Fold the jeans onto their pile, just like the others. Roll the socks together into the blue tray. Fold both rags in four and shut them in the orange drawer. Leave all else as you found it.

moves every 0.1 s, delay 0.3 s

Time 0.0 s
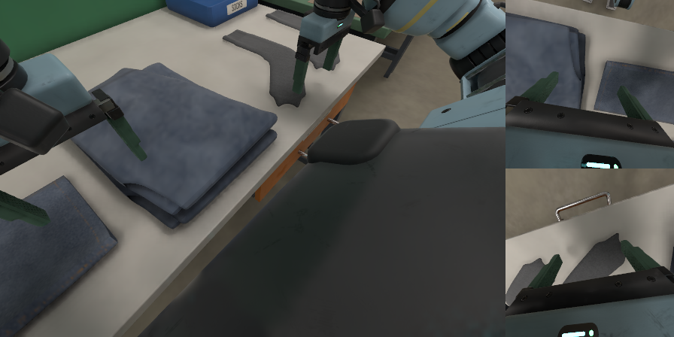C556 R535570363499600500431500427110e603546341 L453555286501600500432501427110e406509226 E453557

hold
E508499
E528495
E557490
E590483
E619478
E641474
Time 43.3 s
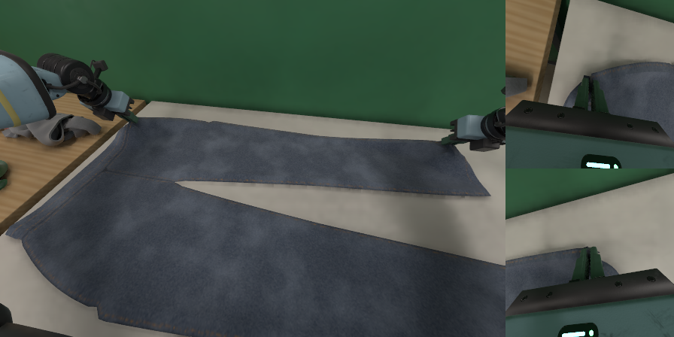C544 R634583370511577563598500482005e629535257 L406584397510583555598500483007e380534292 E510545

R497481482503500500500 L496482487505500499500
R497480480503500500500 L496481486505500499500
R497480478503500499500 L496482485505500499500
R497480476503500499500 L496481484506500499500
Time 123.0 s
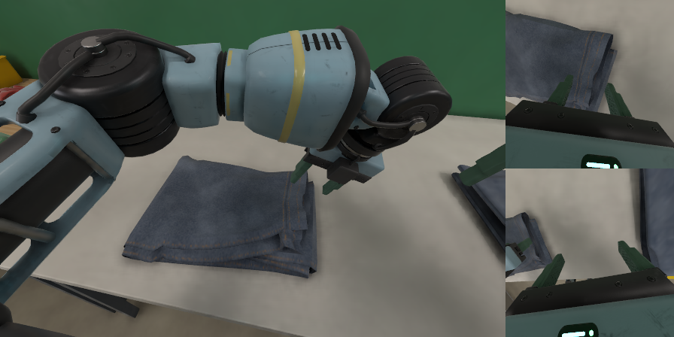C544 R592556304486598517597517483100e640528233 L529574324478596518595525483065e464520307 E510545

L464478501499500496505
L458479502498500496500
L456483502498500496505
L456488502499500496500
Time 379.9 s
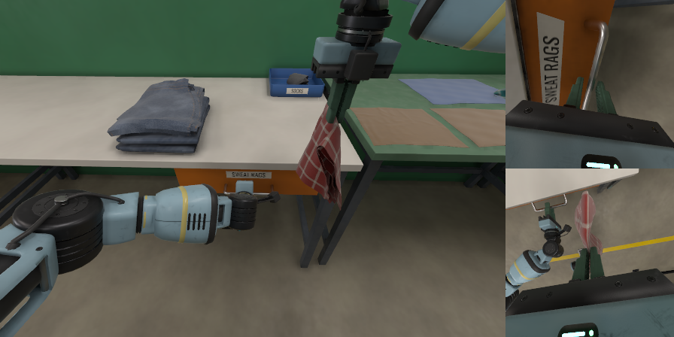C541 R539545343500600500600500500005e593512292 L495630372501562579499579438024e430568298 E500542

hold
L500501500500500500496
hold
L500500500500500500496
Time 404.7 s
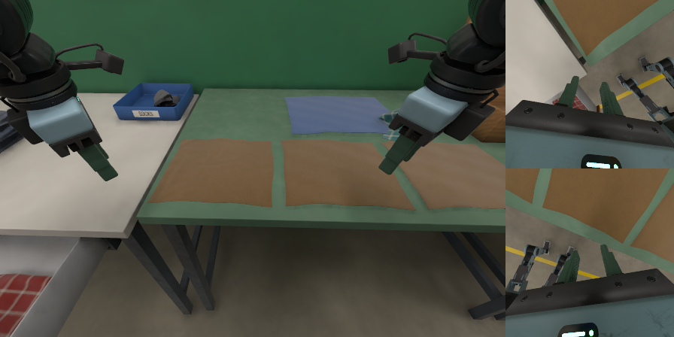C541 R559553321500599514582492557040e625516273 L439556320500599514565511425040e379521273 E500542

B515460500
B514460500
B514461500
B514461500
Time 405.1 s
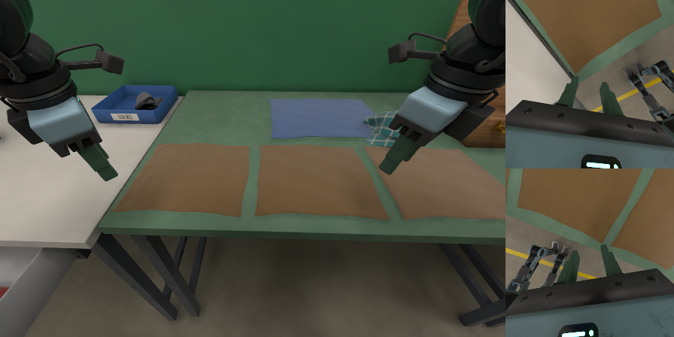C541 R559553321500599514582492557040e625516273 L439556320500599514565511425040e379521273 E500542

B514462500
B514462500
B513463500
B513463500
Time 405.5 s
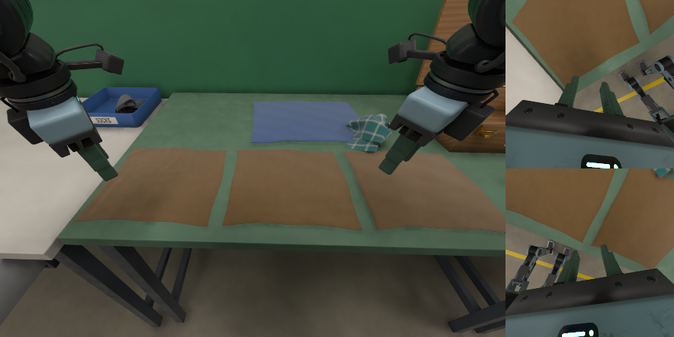C541 R559553321500599514582492557040e625516273 L439556320500599514565511425040e379521273 E500542

B513464500
B513465500
B512466500
B512467500
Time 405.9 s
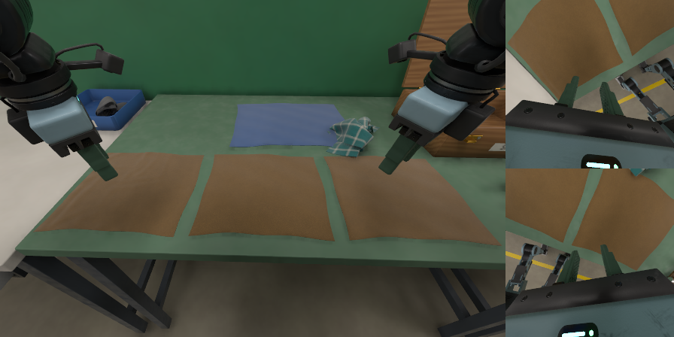C541 R559553321500599514582492557040e625516273 L439556320500599514565511425040e379521273 E500542

B512468500
B512468500
B511469500
B510470500
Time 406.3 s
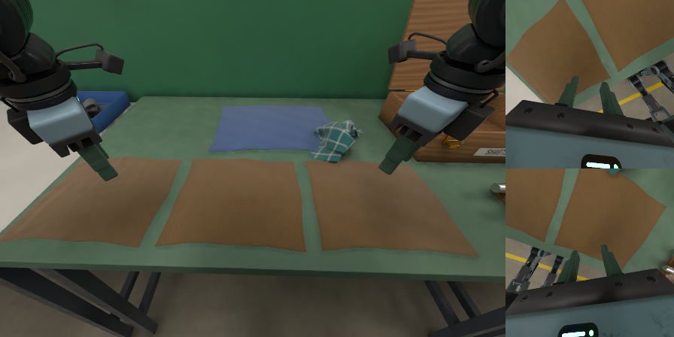C541 R559553321500599514582492557040e625516273 L439556320500599514565511425040e379521273 E500542

B510472500
B510473500
B510473500
B509474500
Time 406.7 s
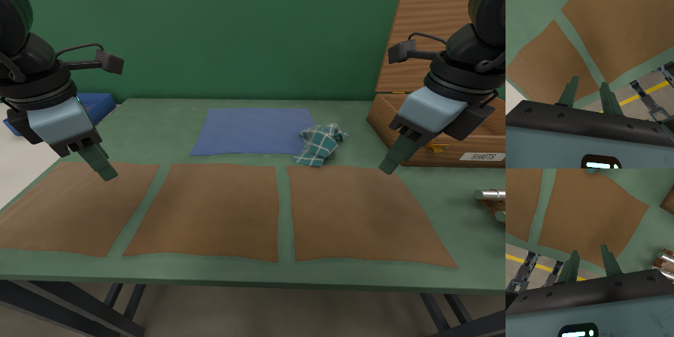C541 R559553321500599514582492557040e625516273 L439556320500599514565511425040e379521273 E500542

B509476500
B509477500
B508478501
B507479501
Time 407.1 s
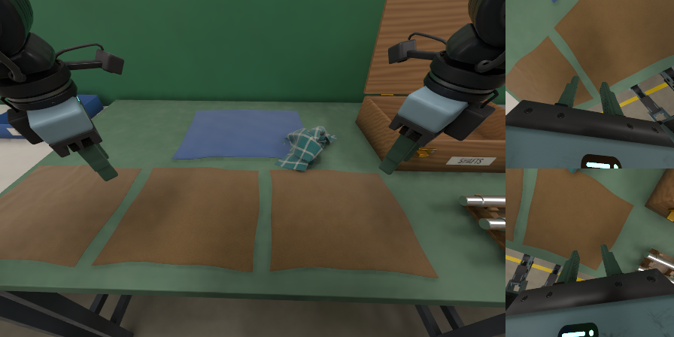C541 R559553321500599514582492557040e624516273 L439556320500599514565511425040e378521273 E500542

B507480500
B507481499
B506483500
B506485500
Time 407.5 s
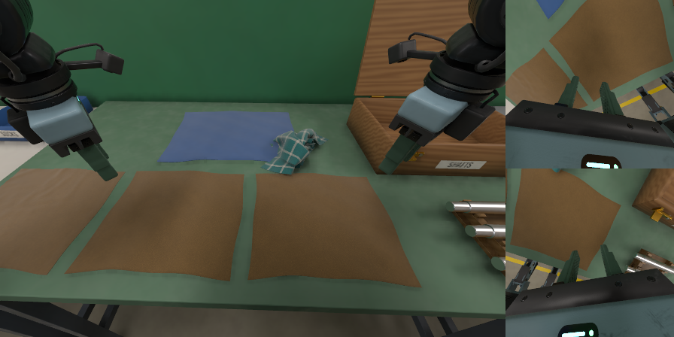C541 R559553321500599514582492557040e624516273 L439556320500599514565511425040e378521273 E500542

B505486500
B505487500
B504488500
B504489500
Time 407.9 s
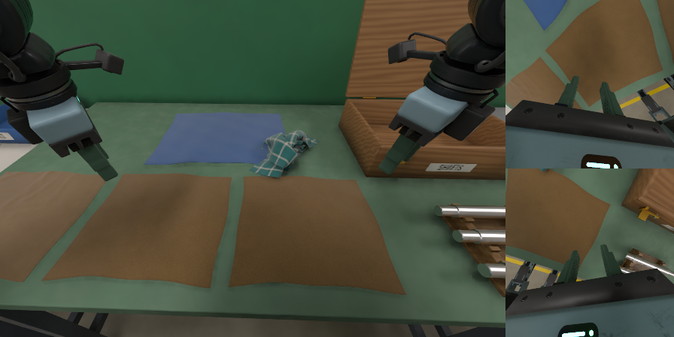C541 R559553321500599514582492557040e624516273 L439556320500599514565511425040e378521273 E500542

B503490500
B503492500
B502494500
B502495500
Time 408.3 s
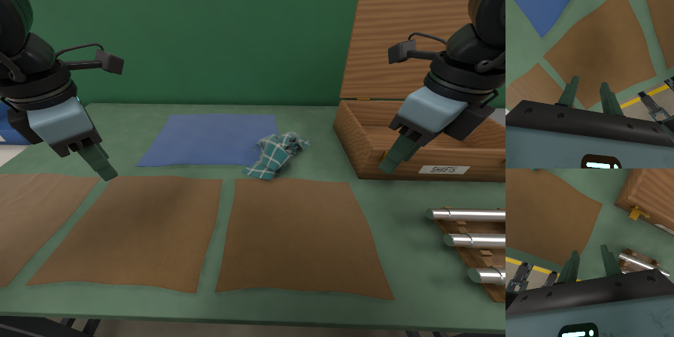C541 R559553321500599514582492557040e624516273 L439556320500599514565511425040e378521273 E500542

B502496500
hold
B500499500
hold
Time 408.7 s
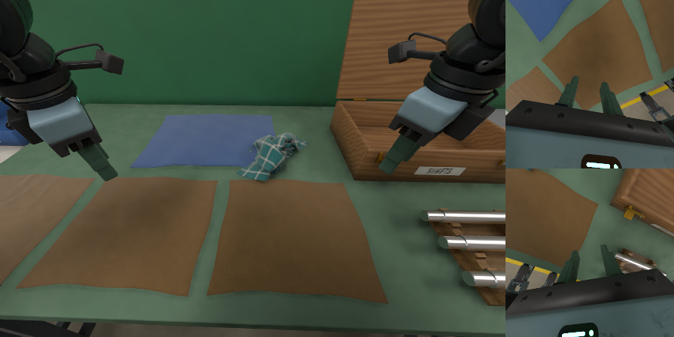C541 R559553321500599514582492557040e624516273 L439556320500599514565511425040e378521273 E500542

hold
hold
hold
hold
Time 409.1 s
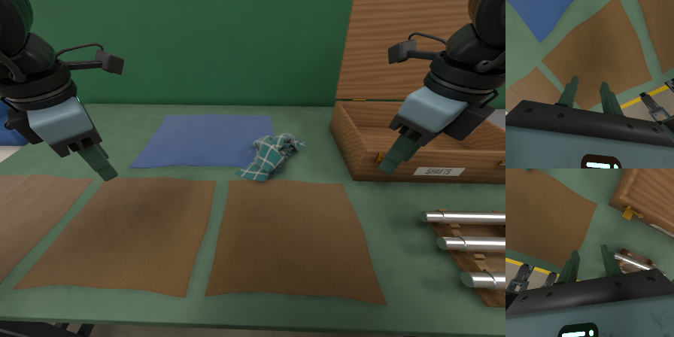C541 R559553321500599514582492557040e623516272 L439556320500599514565511425040e377521273 E500542

hold
B503498500
B513493501
B526486501
B538479502
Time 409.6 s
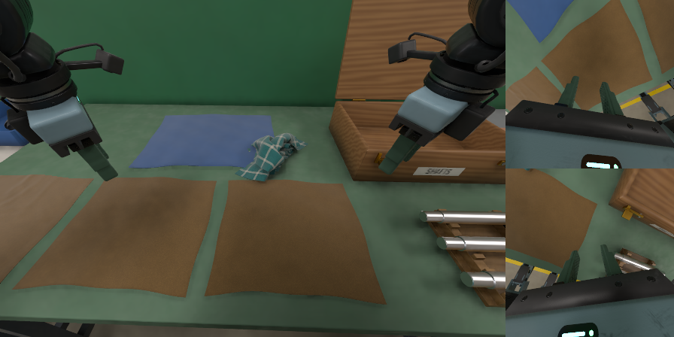C541 R559553321500599514582492557040e624516273 L439556320500599514565511425040e378521273 E500542

B545475502
B546475503
B539478502
B528484502
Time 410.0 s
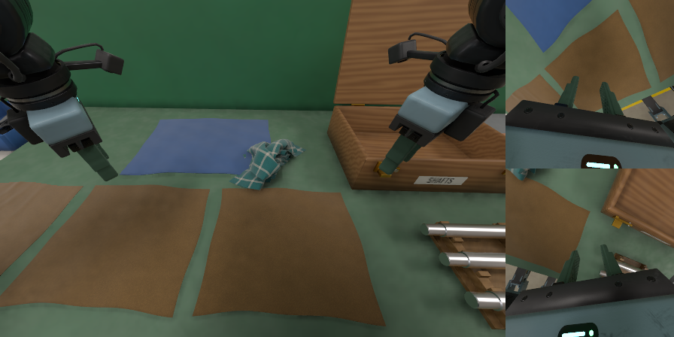C541 R559553321500599514582492557040e625516275 L439556320500599514565511425040e379521275 E500542

B513493501
hold
hold
hold
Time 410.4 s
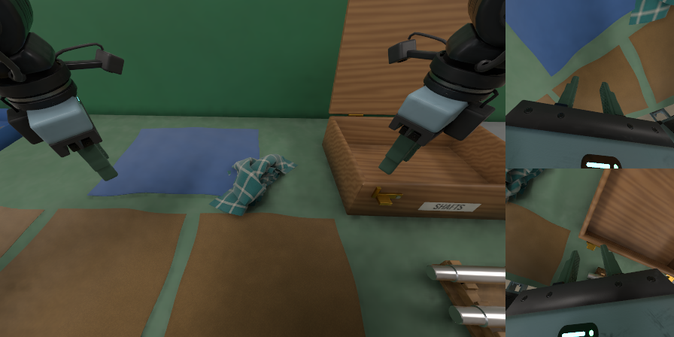C541 R559553321500599513582493557040e623516272 L439556320500599513565510425040e377521272 E500542

hold
hold
hold
hold
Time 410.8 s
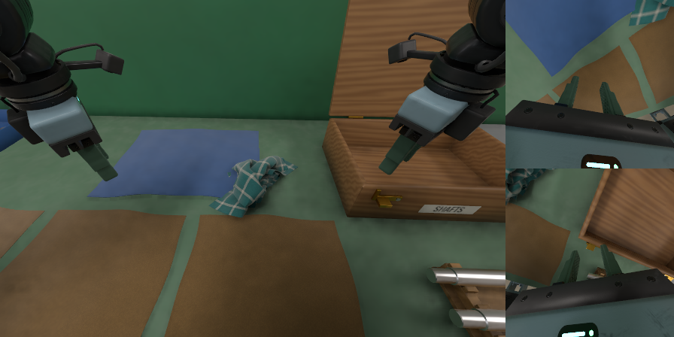C541 R559553321500599514582492557040e623516273 L439556320500599514565511425040e377521273 E500542

R496500501500495500500 L503501500500505500500
R493500503500490499500 L506502501499510501500
R491500504499487499500 L507502501499512501500
R491500505499487499500 L507502501499512501500
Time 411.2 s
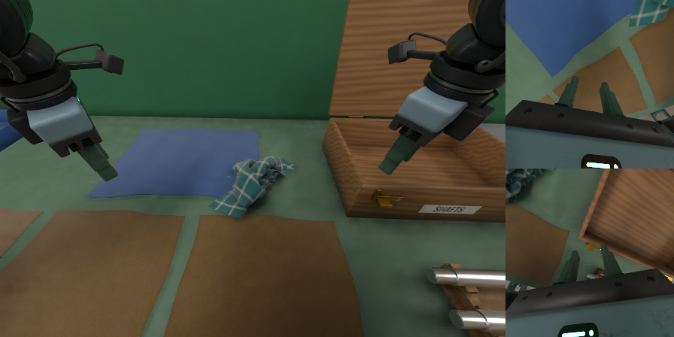C541 R559553321500599514581492558040e623516273 L439556320500599514564511424040e377521273 E500542

R491501505500487499500 L508503501499511501500
R491501506500487499505 L508503501499511501504
R491500507500488499500 L508503501500512500500
R491500507500488498497 L508504502500512500500
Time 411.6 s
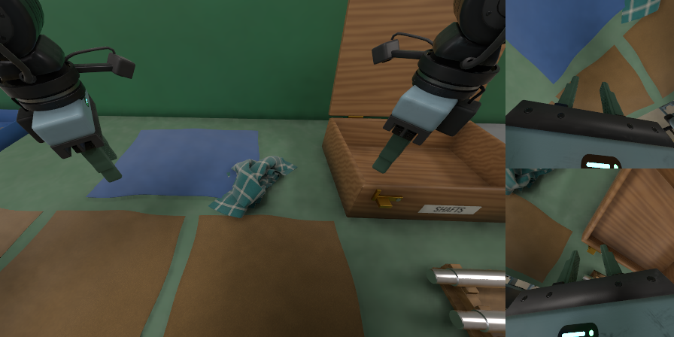C541 R555553323499599513569492572040e620517276 L442556320501599513550510414040e380522275 E500542

R491501508500487498500 L508504502499512501500
R491501509500487499500 L509504502499512501500
R491501509499488499500 L509504502499511501500
R491500509499488499500 L509505501500511501503
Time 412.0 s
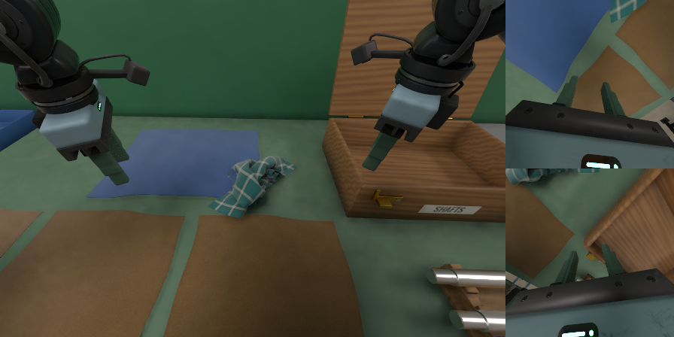C541 R551553325499599512554490584042e616517280 L446558321502599512534510407044e382523277 E500542

R491500510500487499500e490498507 L508505502500512501500
R491501511500487499504e490499507 L508505502499512501497
R491501511500488499500e489498507 L509505502499512500500
R491502511500488499500e488500508 L510506502499512500500
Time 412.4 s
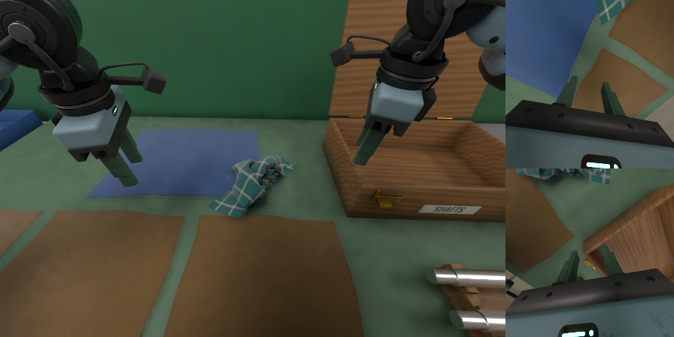C541 R548553329499599511537491592042e612517283 L450560322502599510517510402047e384524280 E500542

R491501512500488499497 L509505502500511501500e508499506
R491501512500487499500 L509505502500511501500e507498505
R491501512500487499500 L510505502500511500500
R491501513500488499500 L510506502499511500500
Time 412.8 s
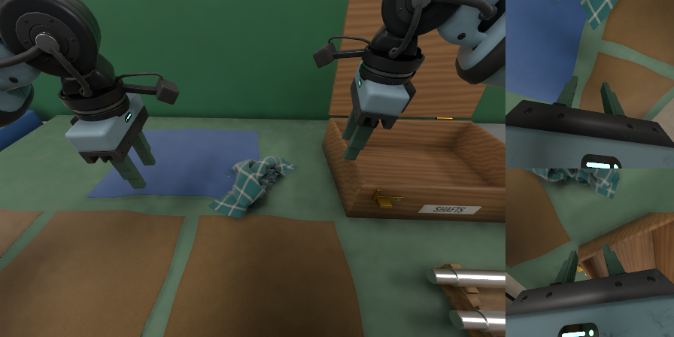C541 R544554334499599510519490598046e607516287 L454562323503600509499509400044e387524283 E500542

R490501513500488499500 L510506503499510501500
R490501513500487499500 L510507503500510501500
R490502515500485499504 L510508503500510500500
R489503517500483499500 L510508503500511500500
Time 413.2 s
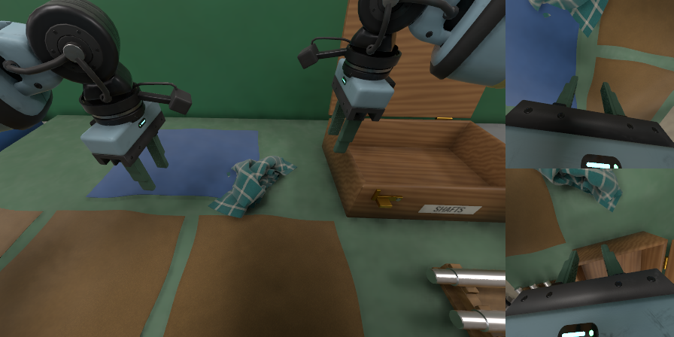C541 R540554340498600509501491600043e601517290 L458564324503600508483508402044e390525285 E500542

R488506519499482499500 L510508504500511500500
R488508521499481499497 L511508504500510501500
R488509523500481500500 L511509504499510501500
R489509524500481500500 L511509504499510500500
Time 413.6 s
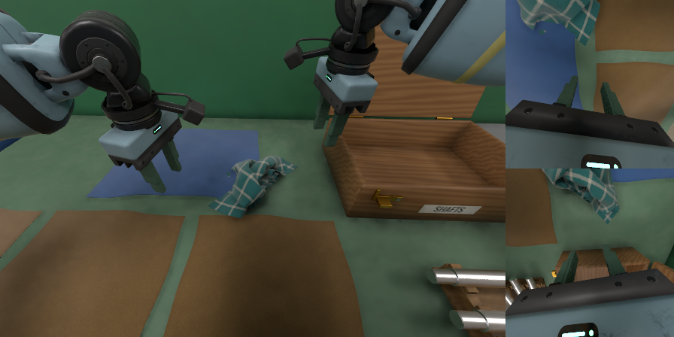C541 R535555346498600508477492597047e593519294 L462568325504600507468508406044e393527288 E500542

R490512522500482499500 L511510504500510500500
R490513520500482499500 L511510504500510500500
R493513517500481499500 L512510504500510501500
R496514513500482500500 L512510504500510501500
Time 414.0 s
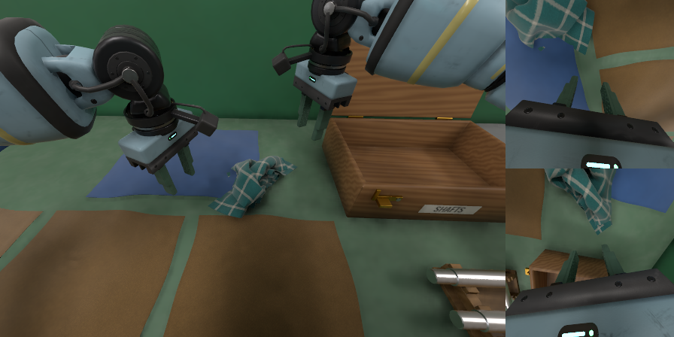C541 R530559356497600505451494587044e582522298 L467571327504600505454507411044e397529291 E500542

R499516509500486500500 L512511504500511500500
R500519506500490499500 L512511505500511500500
R501522505500492499500 L512511505500510500500
R501525504500492500500 L512511504499509501500
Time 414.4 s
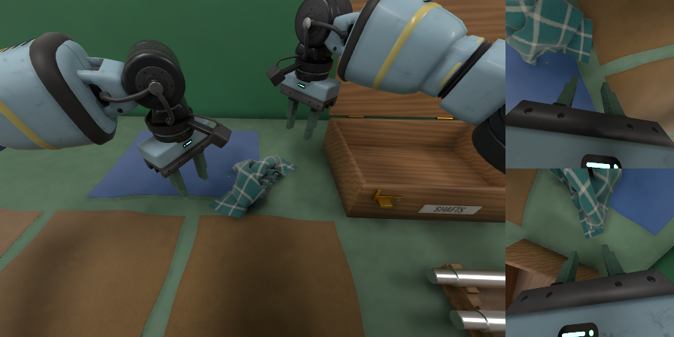C541 R527565362496600504430495571044e576526300 L472576329504600505441506420044e402531294 E500542

R503528503499492500500 L507507503500506500500
R504527502499493499500
R502517500500496499500 L500500500500500500500
R500506499
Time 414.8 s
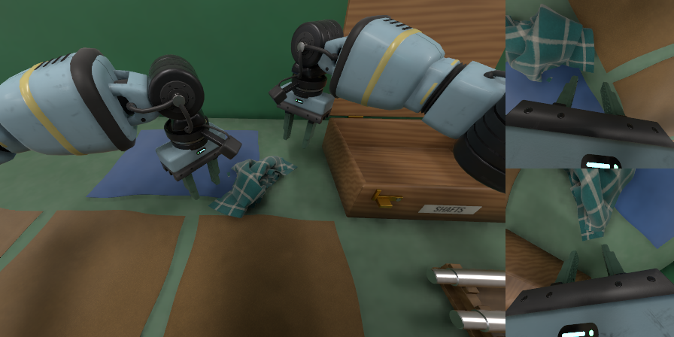C541 R527575364497600503421496561044e575531301 L477581331503600503430505429044e406534296 E500542

hold
hold
hold
hold
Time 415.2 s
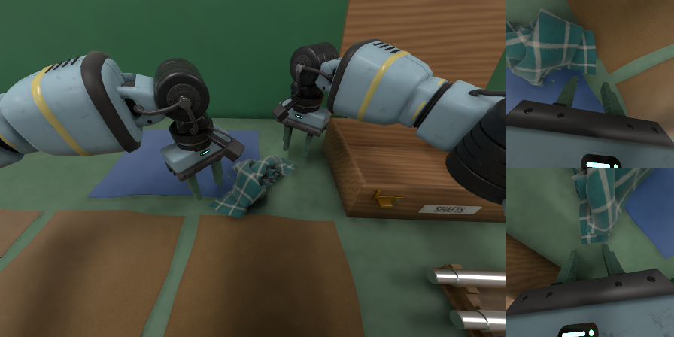C541 R528581365498600502418497557044e576533302 L477581331504600503429505429044e406534296 E500542

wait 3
R499506497500501501503 L501507499500500500503
R498512495500502501496 L503513497501500499496
R499515495500502501496 L504516496501500499496
R498514496501502501500 L504514497e499504500
R499512497501502500497 L503512498500500500495e502502501
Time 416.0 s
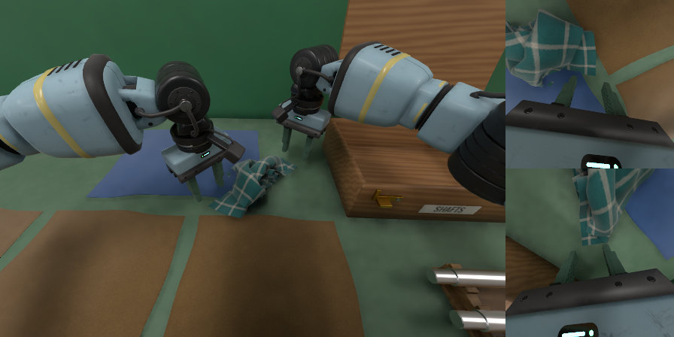C541 R528583364497600502419496559046e577535301 L477583330504600504429506429046e406535296 E500542

R500510498500502500500 L502510499
R500508499 L501509499
R500509499500501500500 L500508499
R500507500 L500507500
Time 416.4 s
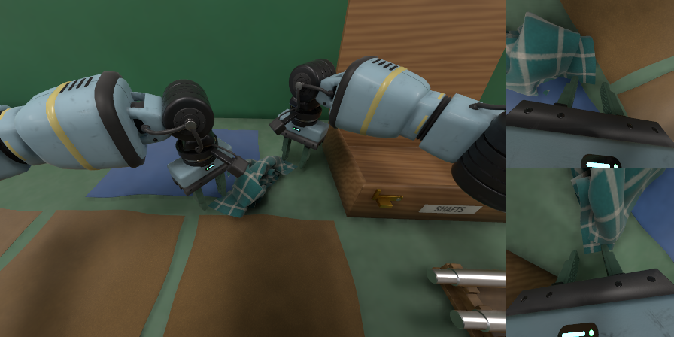C541 R527588362496600503421495561038e579537301 L479589330504600505430506429038e406537296 E500542

R500506500 L500506500
R500505500 L500504500
R500506500 L500504501
R500507500
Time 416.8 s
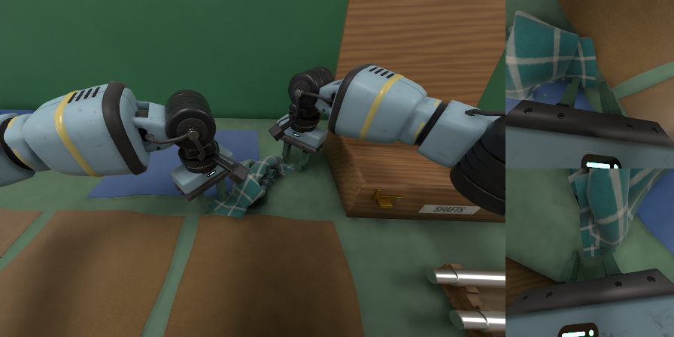C541 R527591362496600504421495562038e580539301 L479592329504600504430506429038e406538296 E500542

hold
L500504501501500499500
hold
hold
R500504500501500503500 L500503501
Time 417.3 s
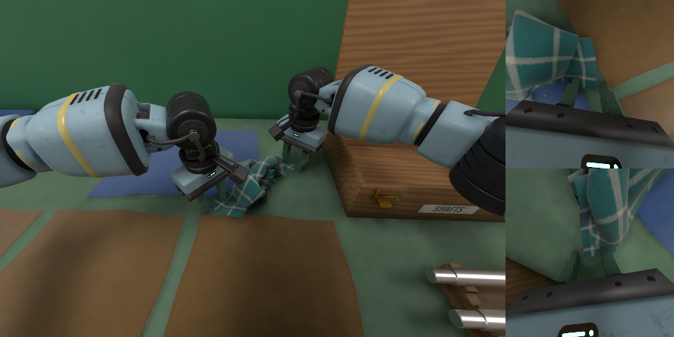C541 R527591363496600504421495562038e580539302 L479592330505600505430507429038e406539297 E500542

R500502500503500505500 L500502501
R499503500504500506500 L500502501500500500500
R499503500504500506496 L500502501500500500496
R499504501 L501502501
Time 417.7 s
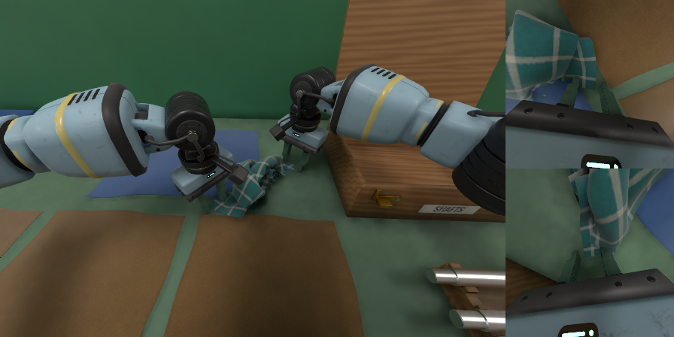C541 R528591362493600506422491562038e582539301 L479592330505600505430507429038e406539296 E500542

R496505503501500502496 L502502502500500500496
L503501503500500499496
R495504503501499501496 L503501504
R495504504 L502501504501500500496
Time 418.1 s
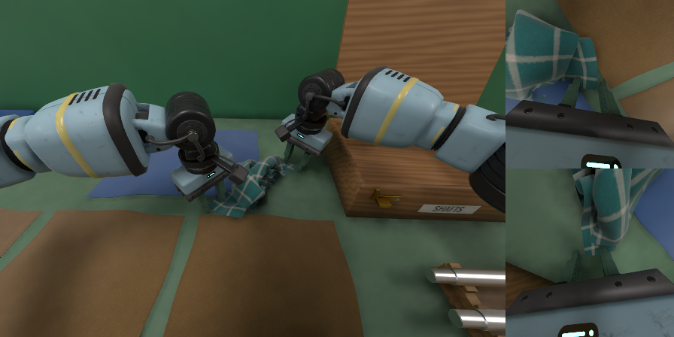C541 R528590363489599509422486561031e586540300 L479592330504600504429506429033e406539297 E500542

R495504504501500501496 L502501503
R495504504 L502501503500500500496
R495503503500500501496 L502501503
R495503503 L502501503500500500496
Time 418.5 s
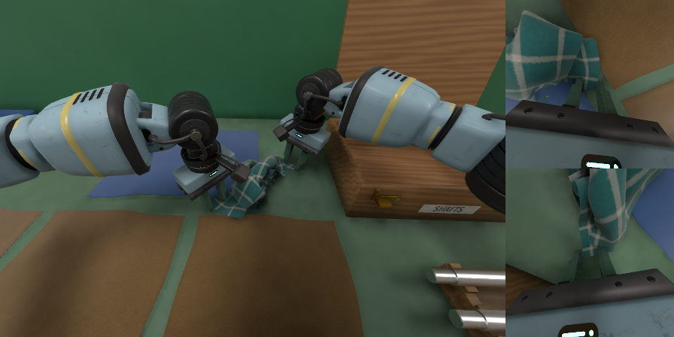C541 R527590363489599509422485561025e585540301 L480592331504600505429507429026e407539297 E500542

R496503503501499501496 L502501503
R496503503 L502501503500500500496
R497503503500500501496 L502501503
R496502503500500501500 L502501503500500500496
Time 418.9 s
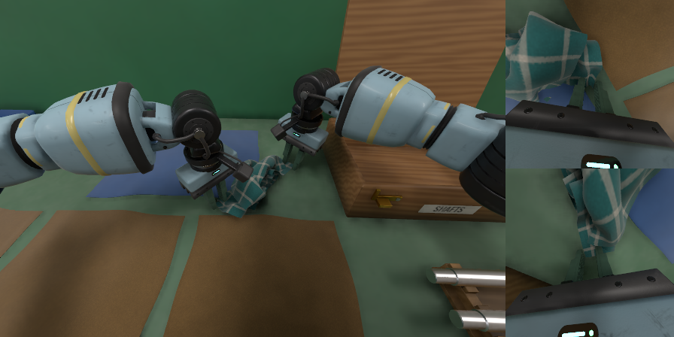C541 R525590364489599509422485561018e583540301 L481592332505600505429507429018e409539297 E500542

R496502503500500501496
L501501501500500500497
R499502502501500500497 L500501501
L500501501500500500497
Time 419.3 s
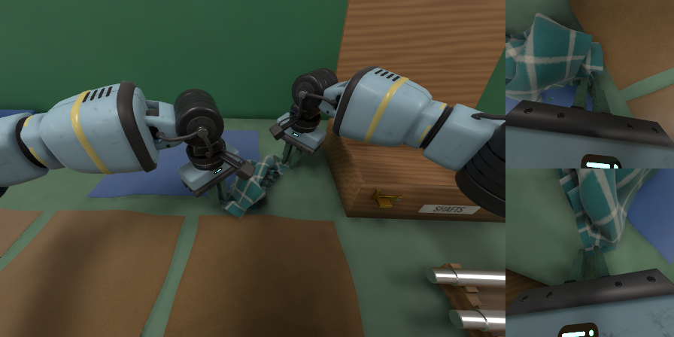C541 R524591365488599509422485561012e582540301 L482592332505600505429507429010e410539298 E500542

R500502501500500500497
hold
hold
hold
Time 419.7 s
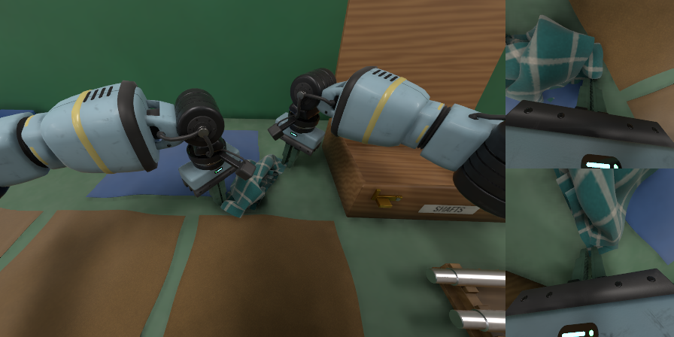C541 R524591365488599510422485561000e581540301 L482592333505600505429507429002e410539298 E500542

R501501500 L500501500500500500505
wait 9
R501501500500500500500
hold
hold
hold
hold
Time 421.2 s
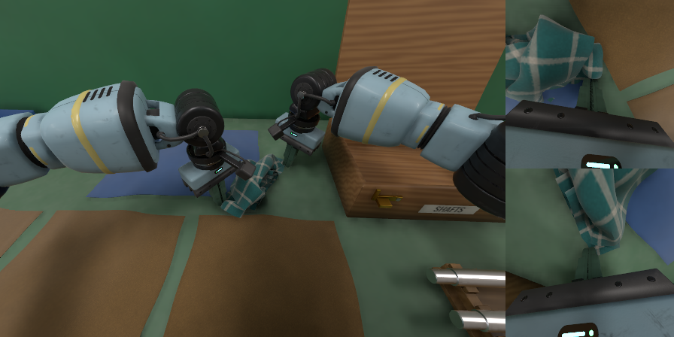C541 R524591365488599510422484561000e582540301 L482592332505600505429507430003e410539298 E500542

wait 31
R500494500 L499494500
R500487500 L499486500
R500482501 L499482501
R500481501e498486499 L499482500
R500481500e499487499 L499482500
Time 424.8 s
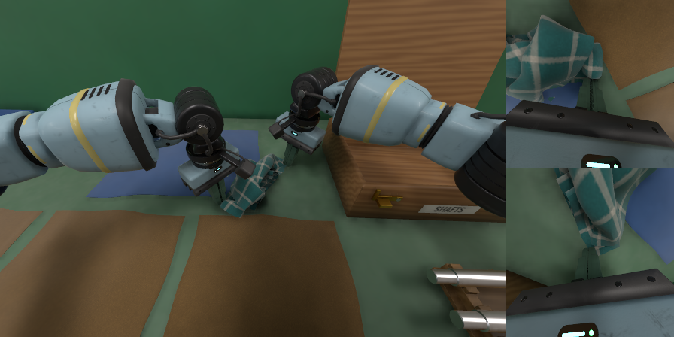C541 R524588365488599510422485561000e582539301 L482589332505600505429507430003e409537297 E500542

R500482500 L499482501
R500484500 L498484500
R500483501 L499484500
R500489500 L499489500
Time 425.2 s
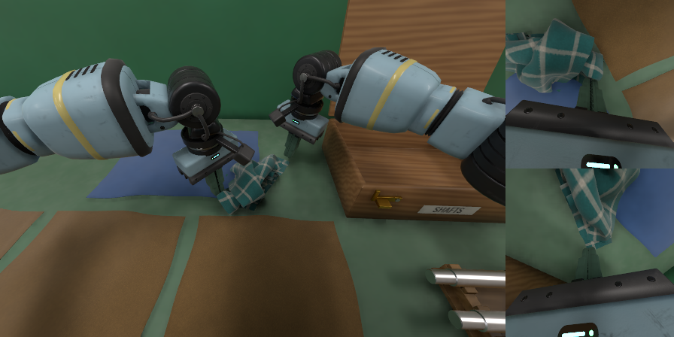C541 R524581365488599510422485561000e581534301 L481582333505600505429507430003e409534297 E500542

L500496500
hold
hold
hold
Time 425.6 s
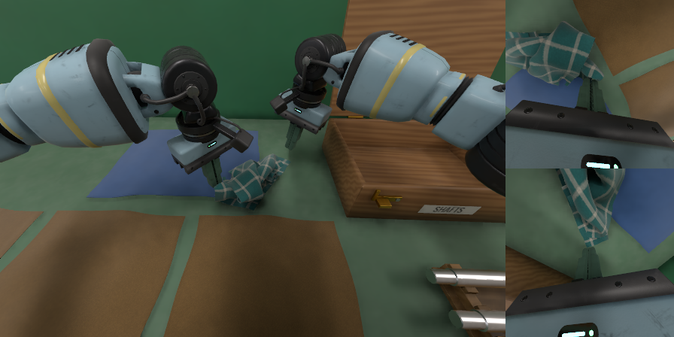C541 R524576365488599510422485561000e580532301 L481577332505600505429507430003e409532297 E500542

R502496495499504501508 L502485501500495500500
R505491490498508501512 L504469503501490499500
R508488488498510501500 L505461503502488499500
R507488488498511501506 L504462503502488499500
R506489488498510501500 L504463503502488499500e508477497
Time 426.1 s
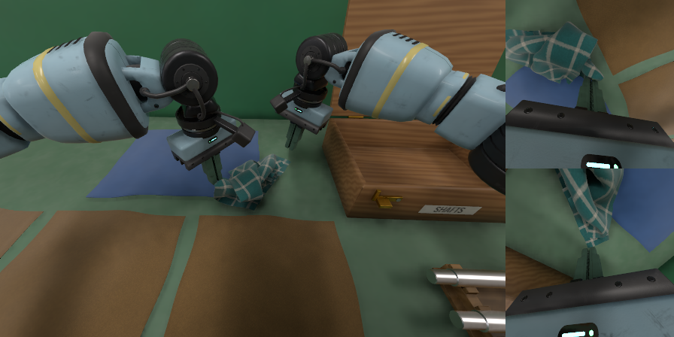C541 R525574363488599509426485565012e583531300 L482571333505600506435508425003e411528297 E500542

R505490488498510500506 L504463503502489499500e508476496
R505491487498510500500 L503463503501489499500
R503490487498510501506 L502463503501488499500
R503492488497510501500 L501464503502488499500
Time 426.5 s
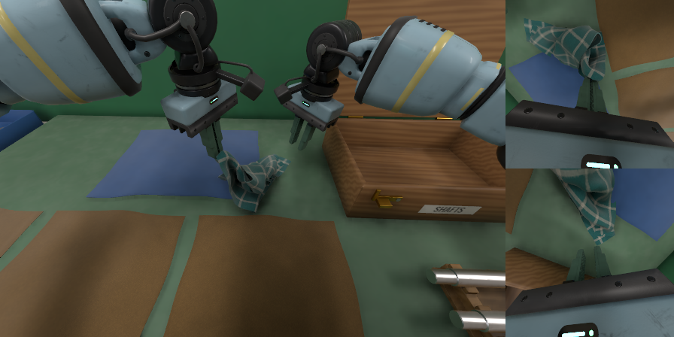C541 R528570358488599508437486576024e588529298 L483554334505599510449511415003e414519296 E500542

R501492488497510501500 L501463503502489499500
R499492487498510504500 L501463503503490497500
R499492487499511506503 L502463503505490495500
R499492487499511507500 L502463503506491493500
